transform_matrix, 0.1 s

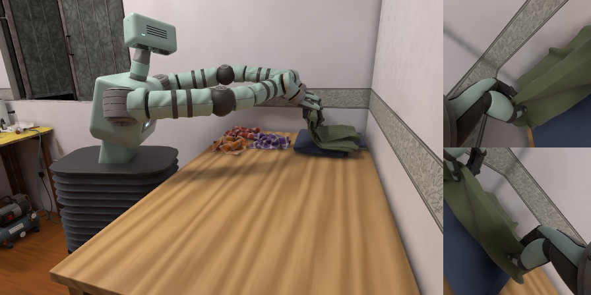R 774 8 884, 11 -1 -99, 99 -6 11, 2, tips 15 35 102, 14 50 104, 4 49 103. L 827 196 885, 12 -1 -99, -99 6 -12, 1, tips 15 -34 103, 19 -48 105, 3 -47 104. Base. Camera 486 -1066 1160, -6 95 -31, 100 5 -4
right matrix: 0.058 0.992 0.112 0.774 0.998 -0.057 -0.011 0.008 -0.004 0.112 -0.994 0.884; gripper: 0.002; thumb: 0.015 0.035 0.102; index: 0.014 0.050 0.104; middle: 0.004 0.049 0.103
left matrix: -0.058 -0.991 0.120 0.827 -0.998 0.057 -0.011 0.196 0.004 -0.120 -0.993 0.885; gripper: 0.001; thumb: 0.015 -0.034 0.103; index: 0.019 -0.048 0.105; middle: 0.003 -0.047 0.104
base: 0.000 0.000 0.000

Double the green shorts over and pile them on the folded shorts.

right matrix: 0.058 0.991 0.118 0.769 0.998 -0.057 -0.011 0.008 -0.004 0.118 -0.993 0.888; gripper: 0.000; thumb: 0.017 0.058 0.089; index: 0.017 0.033 0.096; middle: 0.004 0.042 0.100
left matrix: -0.058 -0.991 0.124 0.822 -0.998 0.057 -0.011 0.197 0.004 -0.124 -0.992 0.891; gripper: 0.000; thumb: 0.016 -0.060 0.089; index: 0.017 -0.030 0.096; middle: 0.004 -0.039 0.100
